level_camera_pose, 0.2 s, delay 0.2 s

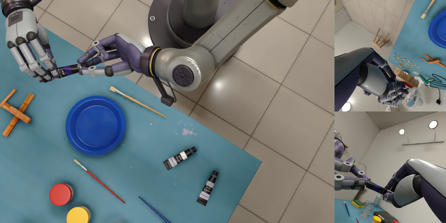R -256 689 207, 40 50 -77, 9 -86 -51, 3, tips 17 38 137, 23 58 138, 5 58 137, -12 56 133. L -183 696 222, -97 5 -24, 17 -56 -81, 8, tips 17 -36 137, 23 -61 138, 5 -60 138, -11 -27 75. Camera 1683, 0 99 17, 100 0 0
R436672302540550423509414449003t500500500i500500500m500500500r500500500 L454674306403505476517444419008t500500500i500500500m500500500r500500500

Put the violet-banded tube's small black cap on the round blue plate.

R436672302540550423509414449000t501513496i499491497m500499499r500497499 L454673307406510467522444420000t500489497i500506498m500506497r500499495
